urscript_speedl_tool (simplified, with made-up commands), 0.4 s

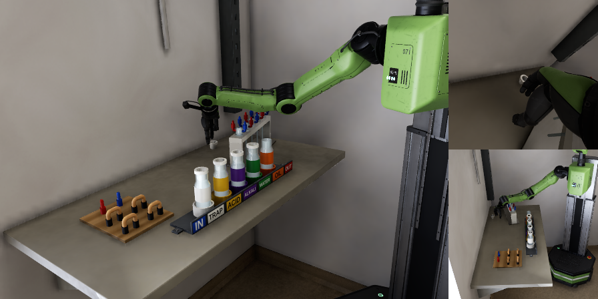R -81 475 1499, 0 100 0, 5 0 100, 52, tips 15 14 124, 24 80 125, 6 80 125, -10 40 66. Base. Camera 1344, -1 33 94, 100 4 0

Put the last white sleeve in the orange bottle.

speedl(in_tool([0.000, 0.200, 0.036, -0.02, -0.01, 0.25]), a=5)
rq_move(118)
set_thumb([0.000, 0.000, 0.000])
set_index([0.000, 0.000, 0.000])
set_middle([0.000, 0.000, 0.000])
set_ring([0.000, 0.000, 0.000])
set_base([0.000, 0.000, 0.000])
